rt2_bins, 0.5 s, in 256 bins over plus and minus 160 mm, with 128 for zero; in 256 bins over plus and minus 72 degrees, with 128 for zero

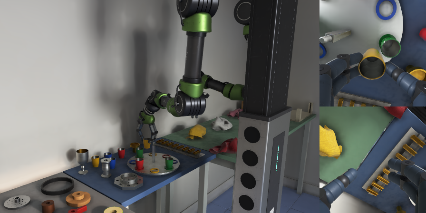R 413 -277 1003, 0 0 -100, -65 76 0, 47, tips 0 -33 146, 12 31 147, -12 31 147. L 476 65 916, -2 1 -100, 98 19 -2, 31, tips 0 25 145, 12 -23 146, -12 -24 146. Base. Camera -530 1118 1410, 64 -74 -21, -75 -66 1

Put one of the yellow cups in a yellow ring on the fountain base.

0 128 127 128 128 128 128 159 128 128 128 128 128 128 128 128 128 129 104 97 128 129 120 222 128 128 128 128 128 128 128 128 128 128 128 128
